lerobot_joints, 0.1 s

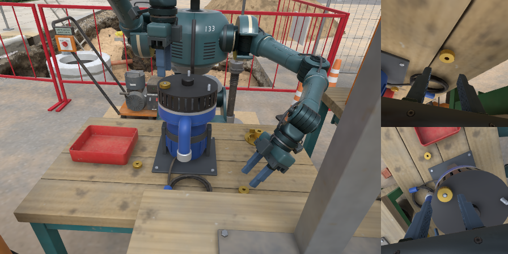R joints 139 12 -126 79 -39 85 147, 470 -68 1041, 0 -1 -100, -99 17 0, 44. L joints 80 40 -87 67 -68 63 124, 600 184 785, 14 -53 -84, 97 26 0, 44. Torso joints 263. Base. Camera 1110 24 1260, -85 -2 -53, -4 100 3
{"right_j1.pos": 139.2, "right_j2.pos": 12.4, "right_j3.pos": -125.6, "right_j4.pos": 78.6, "right_j5.pos": -39.3, "right_j6.pos": 84.8, "right_j7.pos": 147.3, "right_grip.pos": 40, "left_j1.pos": 79.8, "left_j2.pos": 39.8, "left_j3.pos": -87.1, "left_j4.pos": 66.9, "left_j5.pos": -68.4, "left_j6.pos": 62.9, "left_j7.pos": 123.8, "left_grip.pos": 40, "t1.pos": 263.0, "forward.pos": 0.0, "left.pos": 0.0, "turn_left.pos": 0.0}

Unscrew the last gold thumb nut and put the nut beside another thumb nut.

{"right_j1.pos": 139.2, "right_j2.pos": 12.4, "right_j3.pos": -125.6, "right_j4.pos": 78.6, "right_j5.pos": -39.3, "right_j6.pos": 84.8, "right_j7.pos": 147.3, "right_grip.pos": 40, "left_j1.pos": 85.5, "left_j2.pos": 33.7, "left_j3.pos": -93.2, "left_j4.pos": 64.5, "left_j5.pos": -75.6, "left_j6.pos": 69.1, "left_j7.pos": 132.1, "left_grip.pos": 40, "t1.pos": 263.0, "forward.pos": -0.1, "left.pos": 0.0, "turn_left.pos": 0.0}
